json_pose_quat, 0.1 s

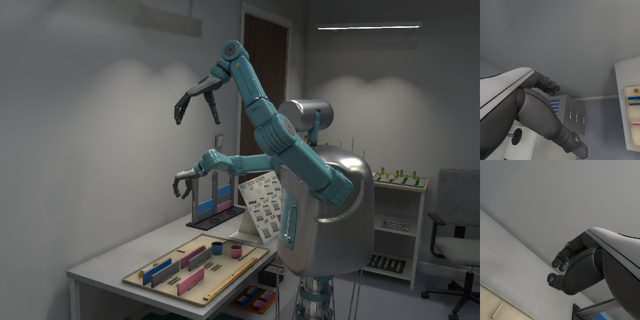R 519 -290 258, 16 -12 -98, 79 -58 20, 13, tips 16 34 123, 21 60 124, 4 64 124. L 478 184 624, 0 0 -100, -100 0 0, 96, tips 15 12 123, 21 -106 124, 4 -106 125. Base. Camera 550 1477 750, -15 -97 -18, -99 15 4
{"right": {"position": [0.519, -0.290, 0.258], "rotation": [0.092, 0.886, 0.451, 0.045], "gripper": 0.013, "thumb": [0.016, 0.034, 0.123], "index": [0.021, 0.060, 0.124], "middle": [0.004, 0.064, 0.124]}, "left": {"position": [0.478, 0.184, 0.624], "rotation": [0.001, 0.707, -0.707, -0.002], "gripper": 0.096, "thumb": [0.015, 0.012, 0.123], "index": [0.021, -0.106, 0.124], "middle": [0.004, -0.106, 0.125]}, "base": [0.000, 0.000, 0.000]}

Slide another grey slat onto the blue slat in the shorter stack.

{"right": {"position": [0.542, -0.245, 0.240], "rotation": [0.094, 0.886, 0.452, 0.047], "thumb": [0.015, 0.030, 0.125], "index": [0.021, 0.063, 0.125], "middle": [0.004, 0.064, 0.125]}, "left": {"rotation": [0.001, 0.707, -0.707, -0.001]}}
